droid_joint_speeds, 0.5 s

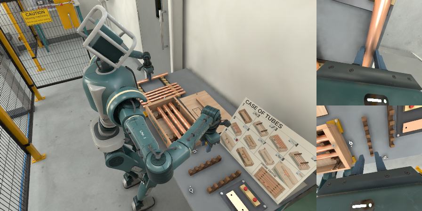R joints 76 94 -75 120 91 -91 25, 326 -427 184, -1 0 -100, 1 -100 0, 31. L joints 64 78 -86 93 -97 69 16, 399 467 31, 0 0 -100, 1 100 0, 28. Torso joints 390. Base. Camera -55 -860 941, 27 70 -66, 90 -42 -8

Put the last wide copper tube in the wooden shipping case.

[0.00, 0.00, 0.00, 0.00, 0.00, 0.00, 0.00, 0.72, 0.19, 0.13, 0.18, 0.29, 0.06, 0.37, 0.04, 0.84, 0.000, 0.000, 0.000, 0.000]
